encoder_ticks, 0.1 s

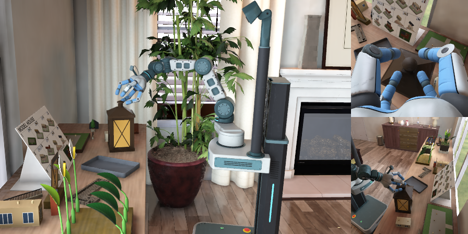R joints 75 -71 22 79 -45 27 125, 652 19 287, 57 59 -57, 23 -78 -58, 58, tips 0 -38 158, 38 0 157, 0 39 158, -39 0 158. Torso joints 513. Base. Camera 105 1927 673, 13 -96 -24, -99 -14 3
2897,1245,2298,2952,1535,2358,3472,58,0,-38,158,38,0,157,0,39,158,-39,0,158,513,0,0,2048

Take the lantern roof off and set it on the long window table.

2884,1238,2313,2956,1561,2341,3461,58,0,-38,158,38,0,158,0,39,158,-39,0,158,513,0,0,2048
